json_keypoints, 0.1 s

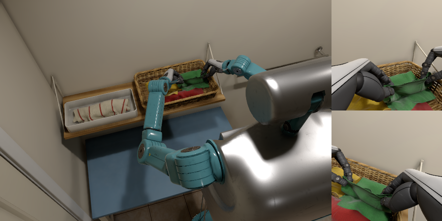R 584 -31 496, 11 49 -86, 99 -1 12, 0, tips 13 45 123, 22 52 126, 3 53 126. L 586 87 498, 8 -68 -73, -99 1 -12, 0, tips 16 -42 124, 22 -54 126, 4 -49 123. Base. Camera -238 375 1386, 60 -14 -79, -28 -96 -3
{"right": {"points": [570.6, -89.9, 599.1, 573.7, -30.6, 494.3, 593.6, -30.8, 496.7], "thumb": [13.4, 44.5, 122.9], "index": [22.0, 52.5, 125.9], "middle": [3.4, 52.8, 125.5]}, "left": {"points": [575.9, 168.3, 586.0, 575.8, 87.3, 496.9, 595.7, 87.1, 499.3], "thumb": [15.8, -42.4, 123.7], "index": [22.0, -54.2, 126.1], "middle": [4.1, -49.3, 123.4]}, "base": [0.0, 0.0, 0.000]}

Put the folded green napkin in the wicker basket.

{"right": {"points": [566.3, -89.9, 592.8, 572.1, -30.6, 488.1, 591.9, -30.8, 491.0], "thumb": [19.8, 76.9, 104.3], "index": [18.2, 26.6, 111.9], "middle": [4.8, 40.1, 118.3]}, "left": {"points": [571.9, 168.3, 580.7, 574.2, 87.3, 491.7, 594.0, 87.1, 494.6], "thumb": [17.0, -58.1, 117.4], "index": [20.1, -40.6, 120.7], "middle": [4.8, -47.4, 122.2]}, "base": [0.0, -0.1, 0.000]}
